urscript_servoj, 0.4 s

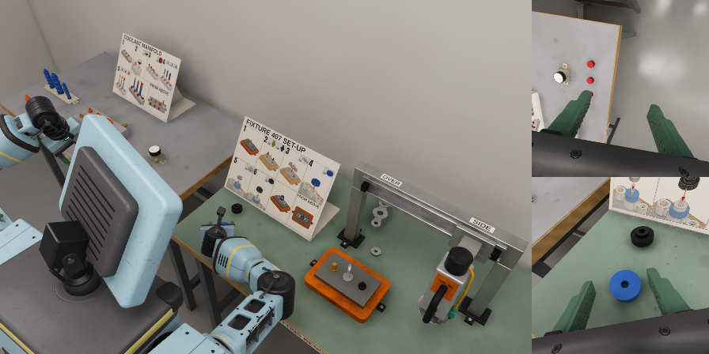R joints 79 5 -101 79 17 -44 -106, 548 129 50, 66 46 -59, 58 -82 1, 66. L joints 98 88 -57 112 -88 106 -77, 356 502 352, 26 7 -96, -95 18 -24, 72. Torso joints 506. Base. Camera -133 -566 1248, 57 41 -71, 56 -83 -3
servoj([1.3831, 0.0826, -1.7567, 1.3771, 0.2979, -0.7664, -1.8556]) # right
rq_move(101) # right
servoj([1.7037, 1.5422, -0.9955, 1.9602, -1.5381, 1.8468, -1.3460]) # left
rq_move(88) # left
set_torso([0.506])
set_base([0.000, 0.000, 0.0000])

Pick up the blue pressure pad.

servoj([1.3812, 0.0867, -1.7571, 1.3781, 0.2949, -0.7643, -1.8545]) # right
